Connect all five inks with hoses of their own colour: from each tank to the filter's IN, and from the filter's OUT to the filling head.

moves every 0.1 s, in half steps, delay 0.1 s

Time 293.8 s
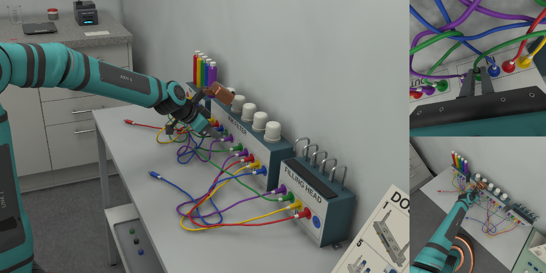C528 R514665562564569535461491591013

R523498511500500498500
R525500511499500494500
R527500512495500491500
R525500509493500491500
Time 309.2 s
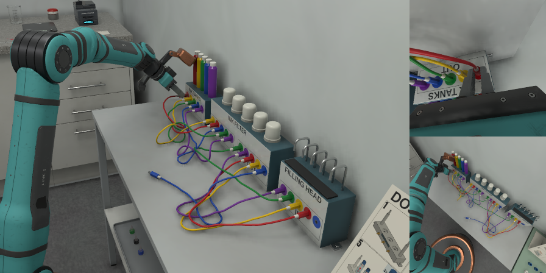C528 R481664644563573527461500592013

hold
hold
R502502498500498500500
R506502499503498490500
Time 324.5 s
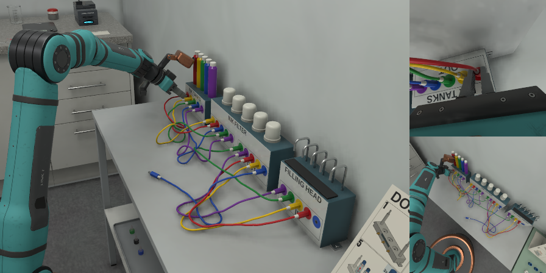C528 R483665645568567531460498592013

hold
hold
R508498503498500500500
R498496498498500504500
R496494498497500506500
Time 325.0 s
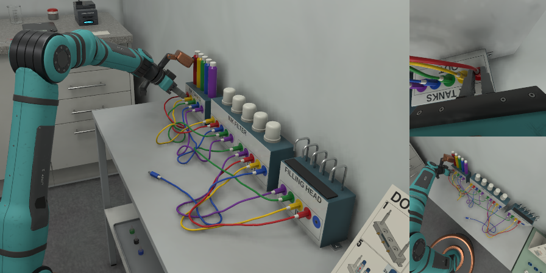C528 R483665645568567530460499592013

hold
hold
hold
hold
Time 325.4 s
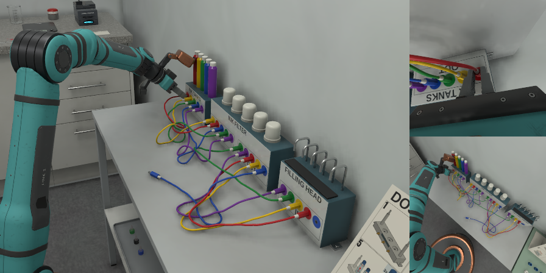C528 R483665645567568529460500592013

R498496498500500500513
R498496498
hold
hold
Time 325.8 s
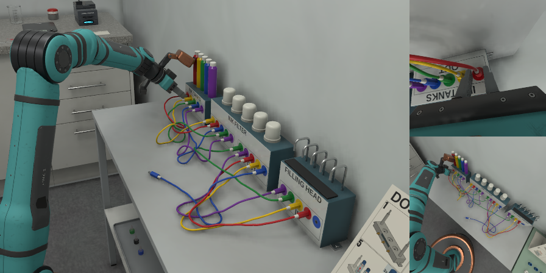C528 R483665645567569529460500592026

R498494498
R493478495
R487460492
R479442489
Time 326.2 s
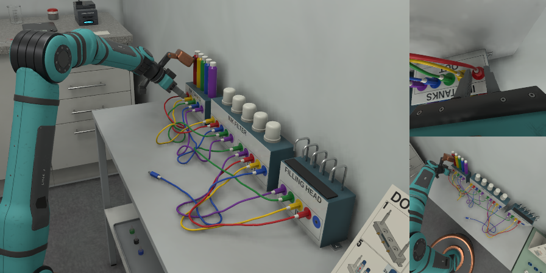C528 R482664644567569529460500592026

R475436487
R477442489
R481452490
R489466493
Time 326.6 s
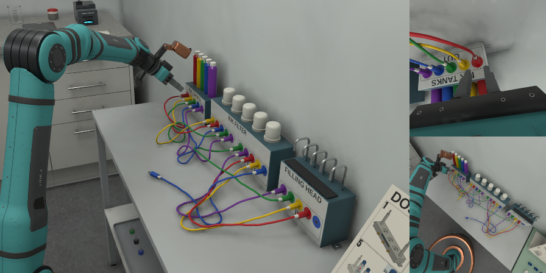C528 R479656643567569529460500592026

hold
hold
R498496498
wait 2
R499496478500490500500
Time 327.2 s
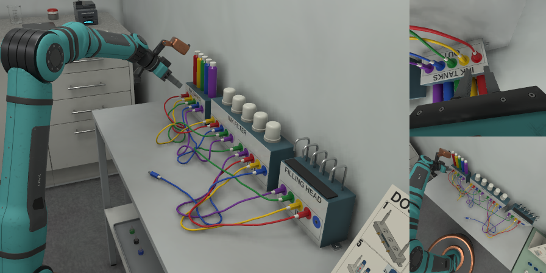C528 R478653642567569529460500592026

R498496455500480500500
R498494425500466500500
R494494404500458500500
R494496392500452500500
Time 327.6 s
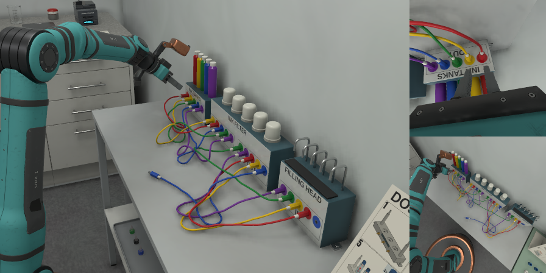C528 R478653636563569536450500587026

R495496386500448500500
R495496386502448500500
R494496388502448500500
R495496397502452500500
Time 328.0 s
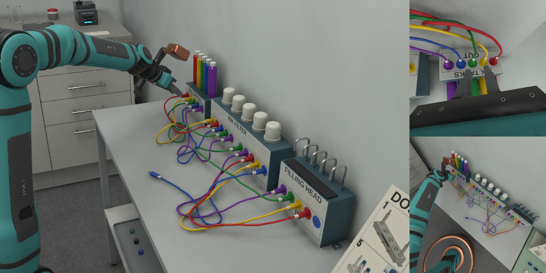C528 R477653619551569552429500570026

R496496403500456498500
R495496411500460498500
R495496413500462498500
R495496415502462500500
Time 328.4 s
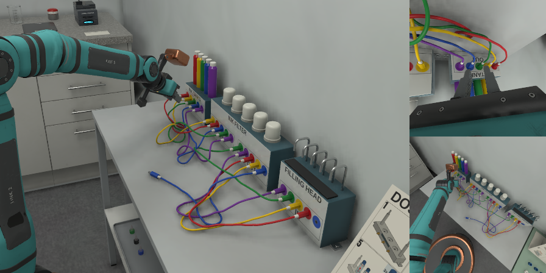C528 R477653604538568562414500552026

R495496411502458500500
R496496405502454500500
R495494399502452500500
R494494392502448500500
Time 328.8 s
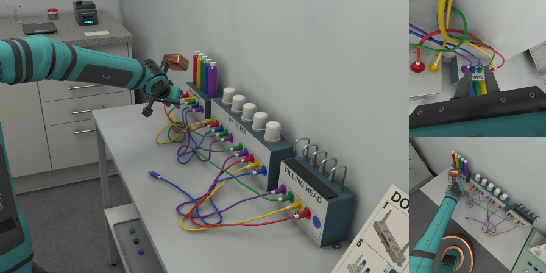C528 R476653590523568569405500532026

R494494390502448500500
R492496388502446498500
R492496388502446498500
R493496386502446500500
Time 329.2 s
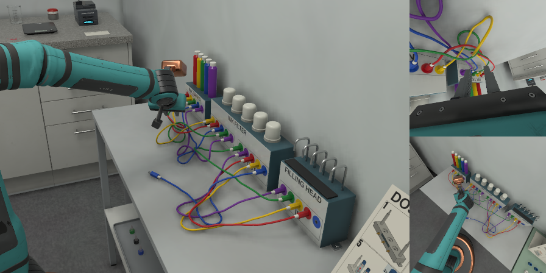C528 R476652574504567574400500505026

R495496386500446500500
R495498386500446500500
R495498386500446500500
R495500384500446502500
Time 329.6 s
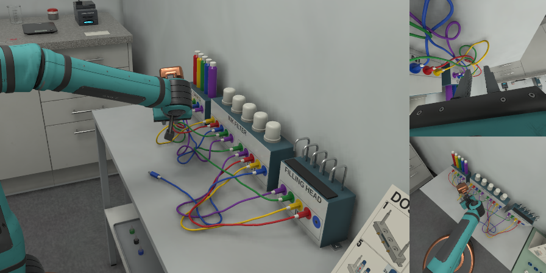C528 R475652557483567573403501477026

R495502384498446502500
R495508384498446502500
R495516384498446500500
R493526384498446502500
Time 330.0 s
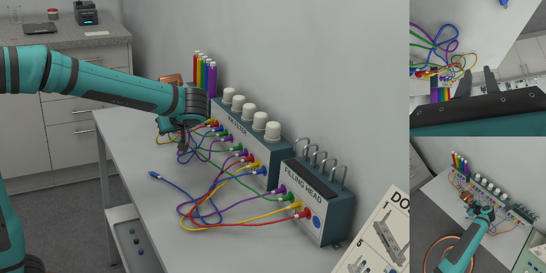C528 R474653539464566566413501451026

R494534388498448502500
R495538399498452502500
R495536415498460502500
R495532431498468502500
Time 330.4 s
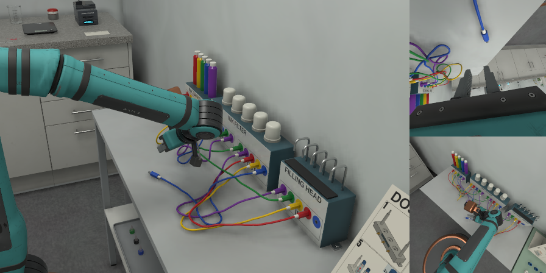C528 R474658523448566554429501430026

R496522451496476499500
R498514469
R498506486
hold
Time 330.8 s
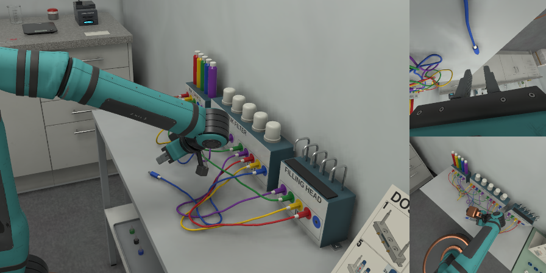C528 R473661515442566547438501422026

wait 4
R498500500
hold
hold
hold
R491512507
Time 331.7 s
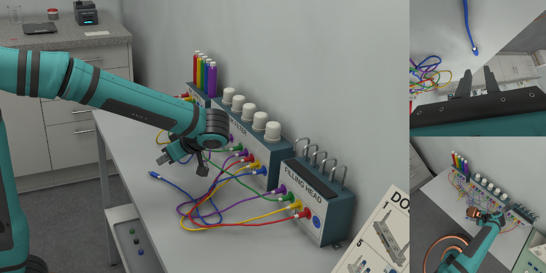C528 R473662515441567546438500421026

R482526514
R469550522
R462564527
R467566524
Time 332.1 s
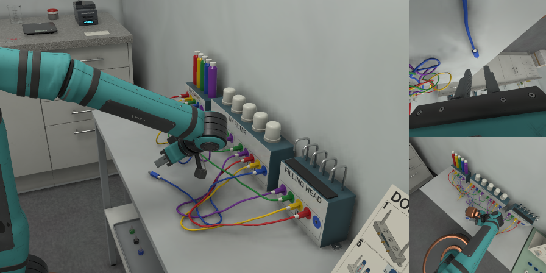C528 R471665517441567546438500421026

R476556517502500500500
R485544510
R491532505
R494522501
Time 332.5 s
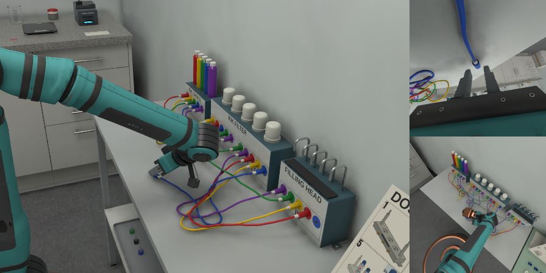C528 R467675520441566546438500421026

R496516499
hold
hold
hold
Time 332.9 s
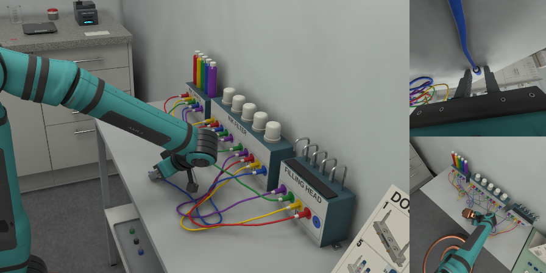C528 R467678520441566546438500421026

R498498500500500500474
hold
hold
hold
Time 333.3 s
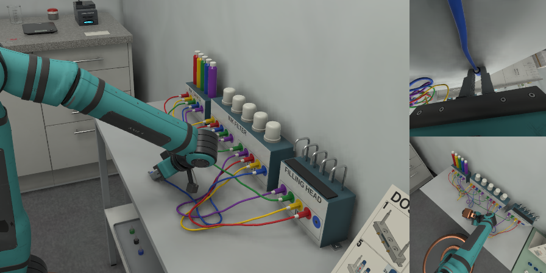C528 R467678520441566546438500421013

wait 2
R509456489500508500500
R521412480500516500500
R535376466500526500500
R544366455500532500500
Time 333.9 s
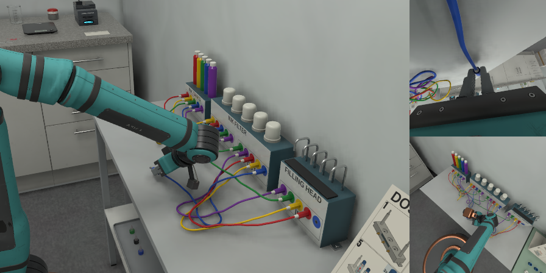C528 R469671519443566549435500424013

R555370447500540500500
R560378441500544500500
R565402438500548500500
R569428434500550500500
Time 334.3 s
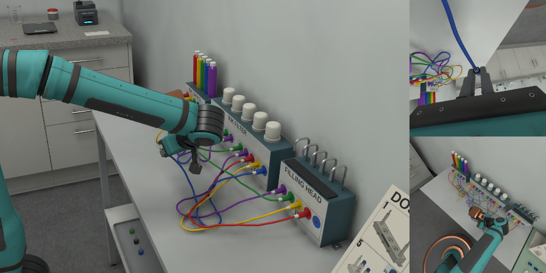C528 R477652511454566559421500439013

R571458433500552500500
R573478431500552500500
R571490431500554500500
R573498431498554500500
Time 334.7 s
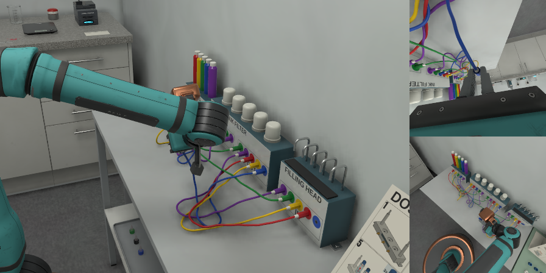C528 R488645501472566570407500463013

R573500431498554498500
R573500431498554498500
R571500431500554498500
R571500431500554498500
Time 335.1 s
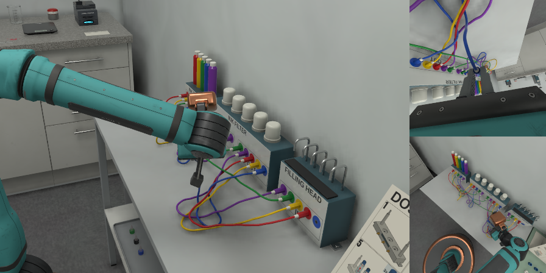C528 R500645490492566575400500490013

R571500431500554500500
R573500431498554500500
R573498433498554500500
R573498433498554498500
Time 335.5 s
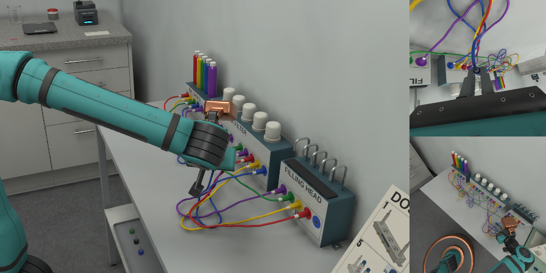C528 R511645480513566574402499519013

R573498433498554498500
R573498431498554498500
R573500431498554498500
R573500431498554498500
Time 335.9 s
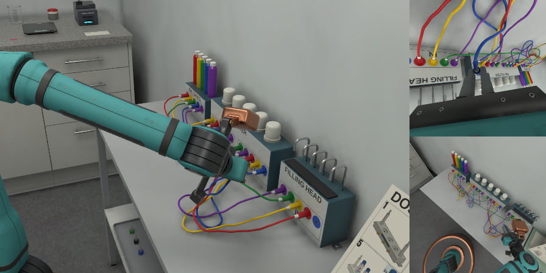C528 R523645469534566567411499546013

R573502431498554498500
R573506433500554500500
R573516433500554500500
R573530433500554500500
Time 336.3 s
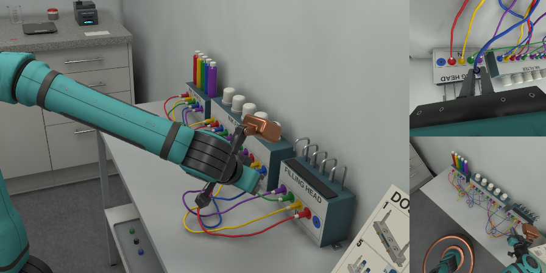C528 R534645458551566555427499569013

R577544435498552498500
R580556440498552498500
R586562457498544498500
R586560477498532500500
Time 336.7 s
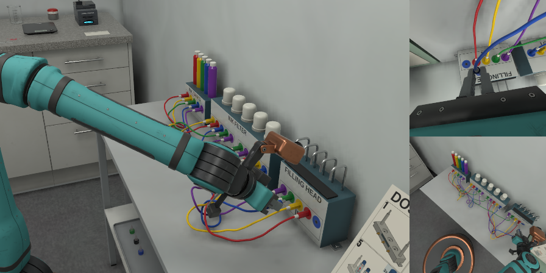C528 R546652449564566539449499586013

R575550496498520500500
R560536506
R535522507498506498500
R517508506
